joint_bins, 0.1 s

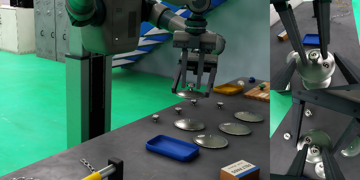R joints -60 143 49 85 116 -72 97, 678 -320 137, 0 0 -100, 88 47 0, 35. L joints 71 0 -75 79 -118 41 7, 677 -318 116, 29 -82 -50, -94 -34 0, 97. Torso joints 653. Camera 1195 -1265 413, -60 76 -27, 78 63 4

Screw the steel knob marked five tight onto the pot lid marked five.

126 126 132 128 125 126 90 70 128 128 128 128 128 128 128 175 128
